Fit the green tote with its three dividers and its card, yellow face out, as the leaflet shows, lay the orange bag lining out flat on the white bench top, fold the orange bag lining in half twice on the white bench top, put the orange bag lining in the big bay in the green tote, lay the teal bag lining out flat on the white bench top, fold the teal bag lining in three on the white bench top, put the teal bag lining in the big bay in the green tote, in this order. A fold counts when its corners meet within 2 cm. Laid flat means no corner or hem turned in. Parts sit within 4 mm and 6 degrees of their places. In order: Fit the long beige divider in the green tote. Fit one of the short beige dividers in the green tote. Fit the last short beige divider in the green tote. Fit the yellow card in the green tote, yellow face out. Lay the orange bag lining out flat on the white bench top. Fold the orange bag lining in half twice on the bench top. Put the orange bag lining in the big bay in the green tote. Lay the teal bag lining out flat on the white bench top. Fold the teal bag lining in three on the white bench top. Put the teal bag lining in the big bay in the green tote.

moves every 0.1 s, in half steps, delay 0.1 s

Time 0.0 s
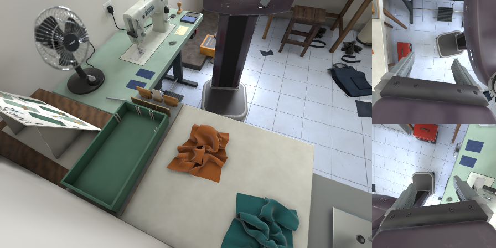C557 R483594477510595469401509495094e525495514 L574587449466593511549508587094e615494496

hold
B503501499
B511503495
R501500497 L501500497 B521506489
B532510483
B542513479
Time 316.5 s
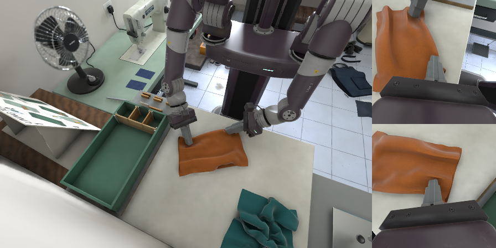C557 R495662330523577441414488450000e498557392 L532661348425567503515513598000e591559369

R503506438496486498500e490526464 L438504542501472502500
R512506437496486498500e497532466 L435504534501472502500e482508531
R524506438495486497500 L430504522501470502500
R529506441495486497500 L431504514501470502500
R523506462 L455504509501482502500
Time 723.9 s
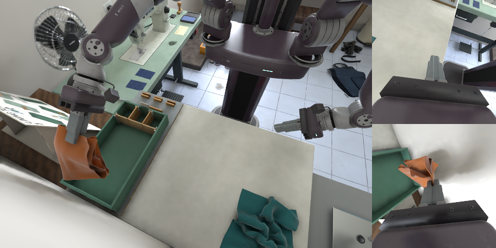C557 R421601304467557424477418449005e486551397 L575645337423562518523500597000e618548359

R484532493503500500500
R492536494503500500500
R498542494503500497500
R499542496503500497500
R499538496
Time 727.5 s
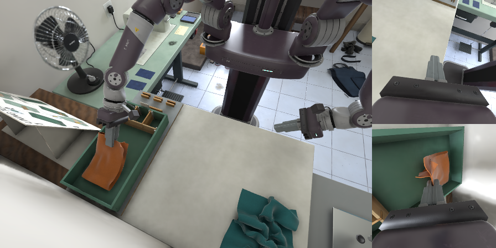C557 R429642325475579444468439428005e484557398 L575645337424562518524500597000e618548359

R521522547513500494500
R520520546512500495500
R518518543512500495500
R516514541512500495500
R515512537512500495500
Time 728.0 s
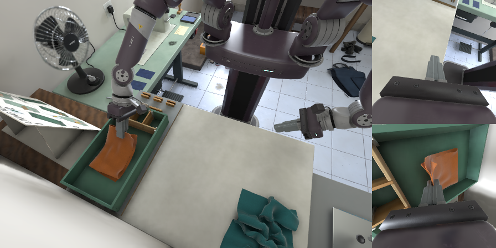C557 R434647336479586453465448422005e484553400 L575645337424562518524500597000e618548359

R516510534509500495500
R511508522507500496500
hold
hold
hold
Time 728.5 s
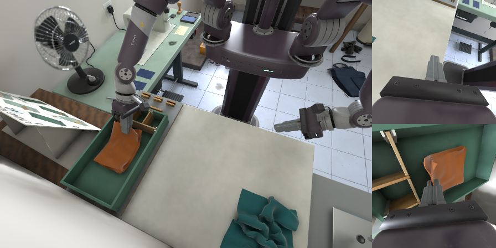C557 R436649340481588457464453419005e484552401 L575645337424562518524500597000e618548359

hold
R499506496502500499500
R497516490504500499500
R494522487506500498500
R493522485506500498500
R494522487506500498500
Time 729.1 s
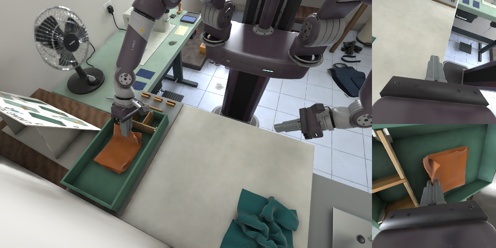C557 R435653338483590460463456418005e482556397 L575645337424562518523500597000e618548359

R495520488504500499515
R500510500
R506498510502500499513
R507466515496500501500
R507446515491500502500
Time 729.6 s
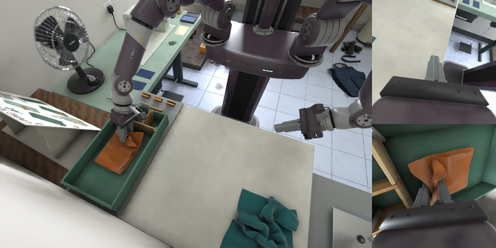C557 R435655337483591462463459417024e482555397 L575645337424562518524500597000e618548359

R505432512487500506500
R502430506484500509500
R501454502488500505500
hold
hold
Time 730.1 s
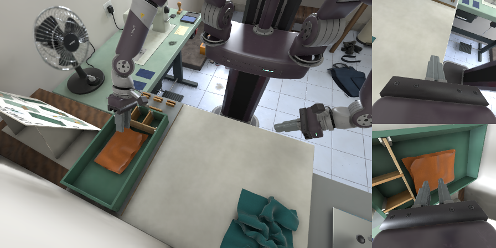C557 R436641339479586453465448422024e486547403 L575645337423562518524500597000e618548359

R498500501500500500500
hold
R503496503
R503502500500500497486
R508522491508494485500
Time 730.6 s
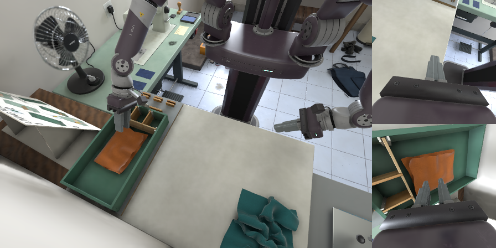C557 R435641339479586453465449422024e486548403 L575645337424562518524500597000e618548359

R514544483515490472485
R518554485517488465500
R520550493517490465500
R524540503517492467500
R527532511515494472500
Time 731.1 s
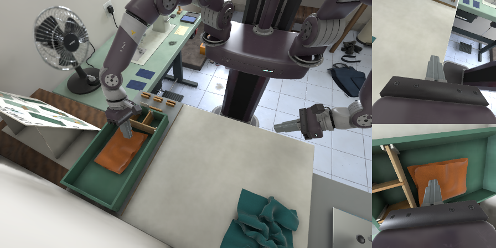C557 R439652335507593465461470413000e477562395 L575645337424562518523500597000e618548359

R532522510513496476500
R532514507511496483500
R534506503510498487500
R535502502508500491500
R534500500508500494500
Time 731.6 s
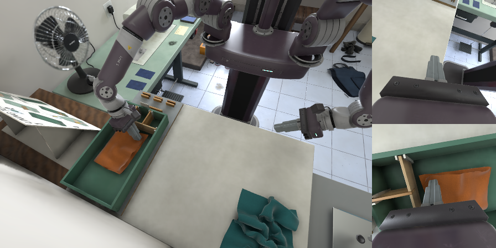C557 R447657337525594476460487409000e476567391 L575645337424562518523500597000e618548359

R531500500508498494500
R521506500
R511510501502500496500
hold
R504508502
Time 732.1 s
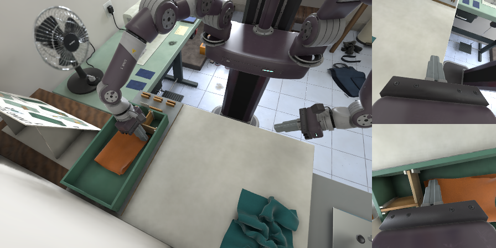C557 R452658336529594480460493409000e477568390 L575645337423562518524500597000e618548359

R504508502500500500500
hold
hold
R503494500498500501500
R502480499494500505500
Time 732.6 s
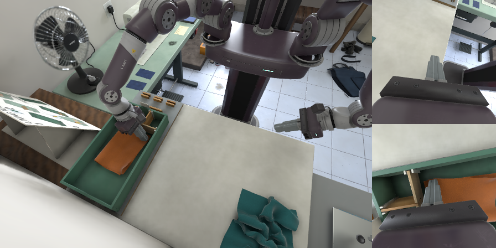C557 R452658336528594480459493409000e477567390 L575645337423562518524500597000e618548359

R499466496490502506500
R498454494486504509500
R495446491481508511500
R495440488475510513500
R493438488473512515500
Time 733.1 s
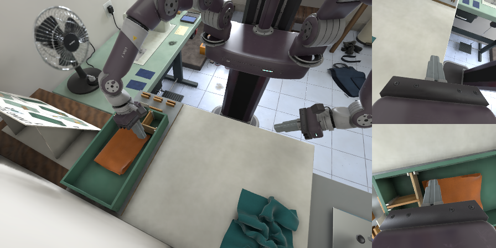C557 R452648334519592467457478413000e482555395 L575645337424562518524500597000e618548359

R494442490476512515500
R495462494486508509500
hold
hold
hold
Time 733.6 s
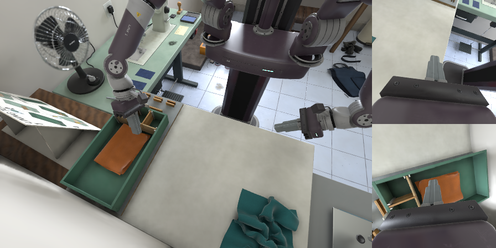C557 R450638332509588454454463420000e485548399 L575645337423562518524500597000e618548359

R538490486500508487500 L501500476500492500500
R576480470501514473500 L503500448500482500500
R594476460501518467500 L504500434500476500500
R593480458503518466500 L503500432499476498500
R591484460503518466500 L501500433499476498500
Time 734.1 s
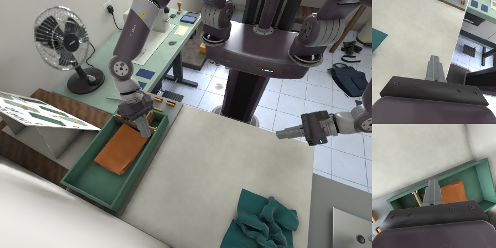C557 R465635325520586453440473425000e490546396 L575645326422562509511500599000e618550356

R591488462503516466500 L501500433499476498500
R597496460498512470500 L504500434499474498500
R605504456494506474500 L504500434499474498500
R606510455492502478500 L504498434499476498500
R607516457492500478500 L504500434500476500500
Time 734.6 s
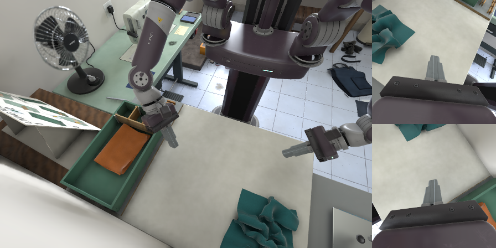C557 R490634314536579450427490432000e498548390 L576645309423563493490500600000e619553353

R606520455492500478500 L504500434499476498500
R605522456492500478500 L503500435499474498500
R602520456493500480500 L503498435499474498500
R599520456494500484500 L504498434499476498500
R595520454495500491500 L504500434499476498500
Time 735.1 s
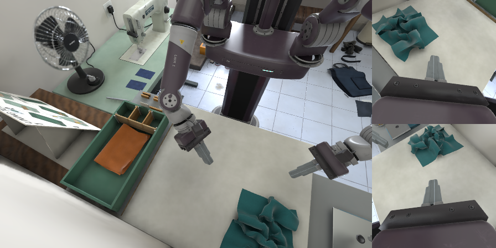C557 R517640301549568446426499433000e507556382 L576646291426564477470499595000e618556349

R591522452496500495500 L504500434499474498500
R591522452495500497500 L506498435499474498500
R585520455495502497500 L505496438499476498500
R553512473 L502498462
R519504492
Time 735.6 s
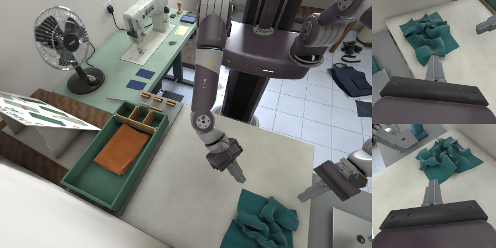C557 R540646289551565444426500433000e518565374 L578646274433564463451499587000e616560345

L500496500497498500500
hold
R500498503 L500498503
R501502502 L498502501
R506518492 L492518494
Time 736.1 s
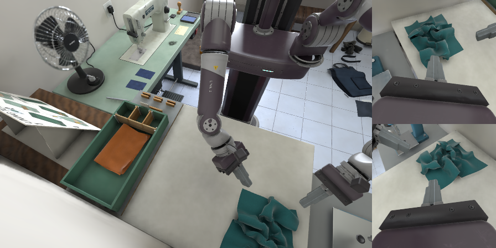C557 R540646288551564443426500433000e518565374 L578646273433564462450500587000e616560345

R511536483 L488534486500498500500
R515546477 L485544482
R515546480 L485542482
R509540489 L489536491
R503530497 L497528500
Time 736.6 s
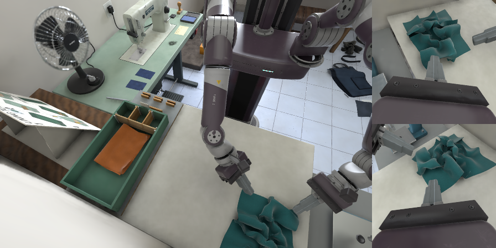C557 R544656283551565443426500433000e520576370 L575656269434564462450500586000e614570340

R500526503 L500526503
R498524504 L500524503
R498514501 L500514503
hold
hold
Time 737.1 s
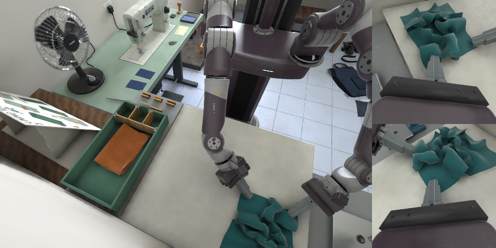C557 R544661283551564443426500433000e520581369 L575661269433564461449500586000e614573339

hold
R484506524501498502500 L496506517503502497500
R466506547 L495506531
R457506557 L494506542503504497500
R458506559504500502500 L493506545502504496500
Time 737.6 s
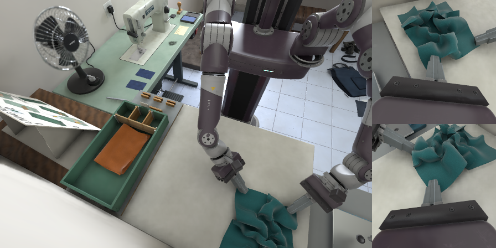C557 R538661290552564443426499433000e517577372 L574661273433564462451500587000e614571341

R460506558 L492506543503504497500
R461506559 L492506543503504497500
R462506561 L492506546503506497500
R464506566504500502500 L491506552503506497500
R471506574 L490504563503506497500
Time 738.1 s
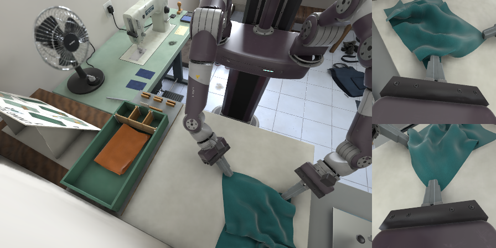C557 R529661304551564443426499433000e511570378 L573661283433565464454501589000e613567345

R475506579504500502500 L489504574503506497500
R479506581504500502500 L492504580505506496500
R483506582505498503500 L493504579505506496500
R490506581 L498504578503508497500
R497506581 L503504578503508497500
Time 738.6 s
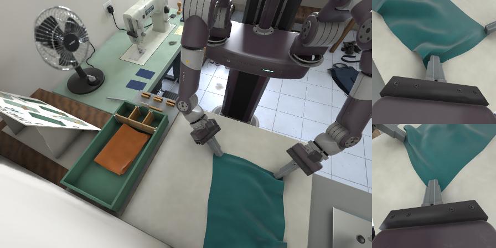C557 R524661324550566444426499433000e507563387 L571661302433567468458501591000e612561353

R506506579504500502500 L510504578503506497500
R513506578 L518504577503506497500
R519506578507498502500 L522504576503506497500
R522506579 L523504577503506497500
R523506577 L525504576503506495500
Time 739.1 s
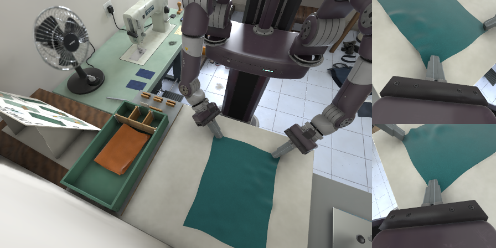C557 R527662343549567445426499433000e508558396 L575661321433568472462500592000e615557361

R524506579504500502500 L525504576503508495500e514488535
R523506580505500503500 L525504576e515492540
R521506574e519494547 L524504572503506497500e508496522
R514506548 L516504547
R505506522
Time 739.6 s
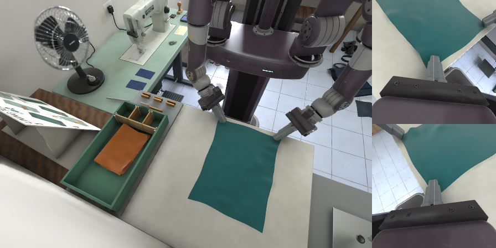C557 R533662359548568445426499433000e511555406 L581661338433570476466500594000e619554369

L500504503
hold
R498502504 L500500500
R498482501 L499482498500502497500
R495460491503498500500 L495462488500506497500
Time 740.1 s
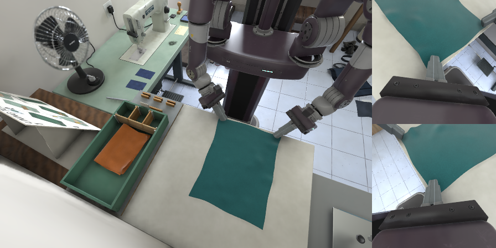C557 R533661360549569446426500433000e512554407 L581660338433570477467500594000e618553369

R485450458500488500500 L479452460500520500500
R474454423500478500500 L464456429500536500500
R469464401499474498500 L454464408500544500500
R466470398499476498515 L453470404501546502515
R467480402499478498500 L455480410500542503500
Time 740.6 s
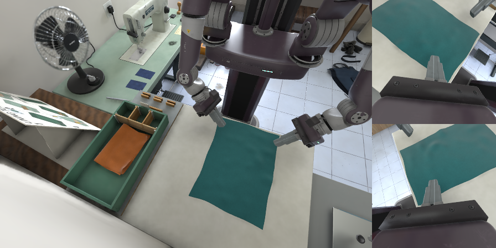C557 R527650340558568455439500421000e507551398 L571650319429571498497499600010e614550357

R468488406499478498533 L458490413500538503523
R470498408499480498500 L456500414500536503500
R470506405496480498518 L455506412498536501518
R469510404496480498500 L455510410497534503500
R471510412497482497500 L458510415498532504500
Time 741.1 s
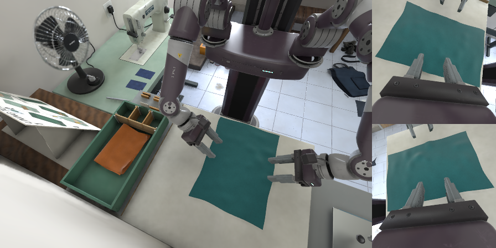C557 R518650314566567468456500410051e501566381 L560650296433570523532499595051e606568338

R483506446499490498500 L473508449500520503500
R496500483497498500500
R503494503
hold
hold
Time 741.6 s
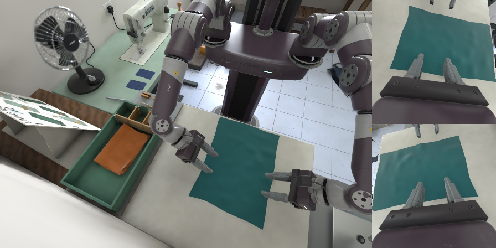C557 R516650308568567470460500408051e499573377 L557651290434570529540499592051e604578333

hold
R500502500 L499500498
R498502501 L499500498
hold
hold
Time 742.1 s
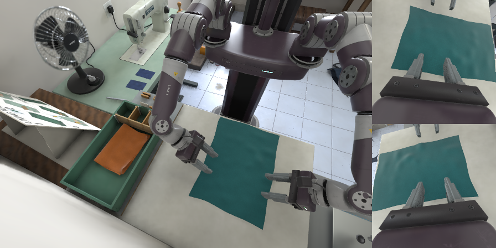C557 R515651307568567470460500408051e499574377 L556651289434569529540500592051e604579333

hold
R500524503498500501500 L494524502497500500500
R500548503 L491546502496502501500
R498548501 L494544502
R498530501 L498528501
R500518503 L500518503
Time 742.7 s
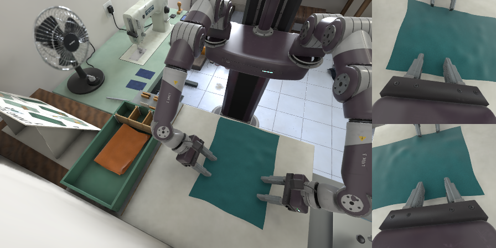C557 R515660307568567470460499408051e498580375 L555660288434570529541501591051e603585332

R501514504 L501514504
R501508504 L500508503
L500506503
hold
hold
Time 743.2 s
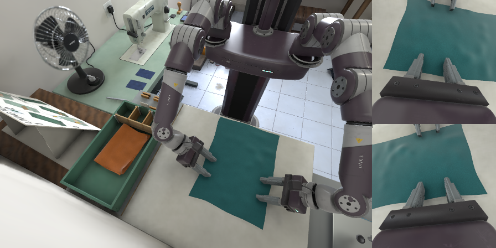C557 R515661307568567469460499409051e498582375 L555661288434569528541501591051e603587331

R501504502500500500490 L500506503500500500490
R500504500500500500490 L501506504500500500490
R500504500500500500490 L500506503499500498492
R501504502500500503490 L498506501499500498490
R501504502498500501490 L498506501500500500492
R501504502500500500490 L500506503500500500490
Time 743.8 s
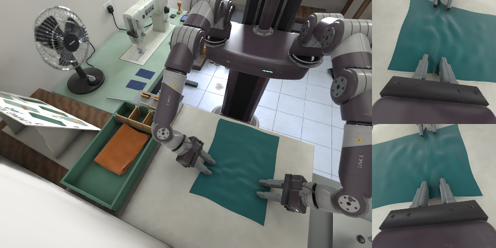C557 R515661307568567469460499409026e498582375 L555661289434569529541501591025e603588331

R501504502500500500490 L500506503499500498490
R501504502501500502490 L500506503499500498490
R501504502501500502492 L500506503499500498493
R501504502500500500494 L500504503500500500494
hold
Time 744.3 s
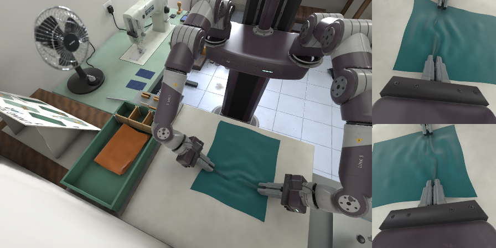C557 R515661307568567469460499409003e498582375 L555661289434569528540502591007e603587331

R501502504501500502500 L500504503499500498500
L500502503
R501500502
hold
hold
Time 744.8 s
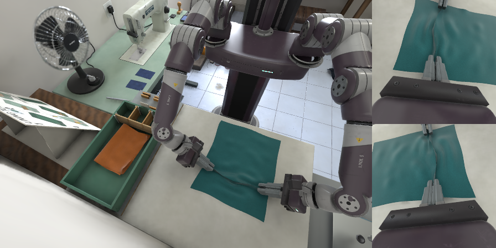C557 R515661307568567469459499409003e498581375 L555661289434569528540502591007e603586331

R502484509 L505484506
R504466517 L510466512
R505452525 L514452520
R510448531 L515448527
R514446535 L517446533
R517444538 L518446537
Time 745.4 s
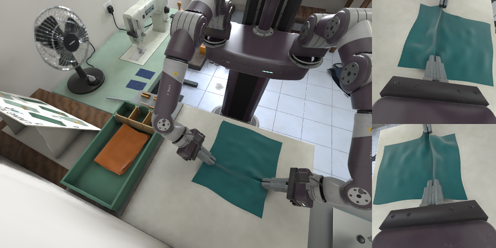C557 R517652312567567469459499409003e500568380 L558651293434570527540502592003e605573336

R518446543 L519446539
R519450544 L520450543
R519456547 L522456544
R520462549 L523462546
R521466550 L524466548
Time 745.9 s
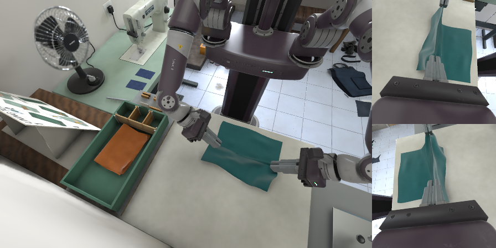C557 R521639323567567469459499409003e504553389 L563639303434570527540502592003e608558344

R523470549 L522470544
R514482532 L514480530502502499500
R503492513
hold
hold
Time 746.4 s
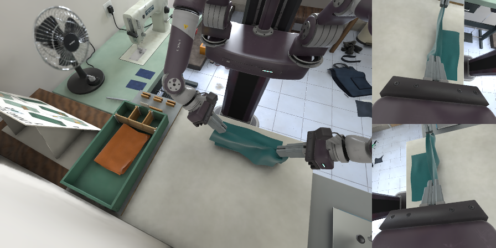C557 R525635331568567469459499409003e506548394 L566635310434570528540502591003e610552348

hold
R501498504 L501496504
hold
hold
hold
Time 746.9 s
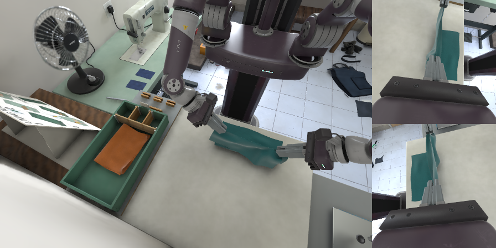C557 R525635330568567469459499409003e506548394 L566634310434570528541501591003e610552348

hold
hold
hold
hold
hold
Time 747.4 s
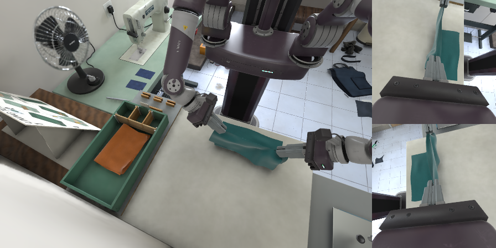C557 R525635330568567469460499409003e506548394 L566635310434570528541501591003e610552348

hold
hold
hold
hold
hold
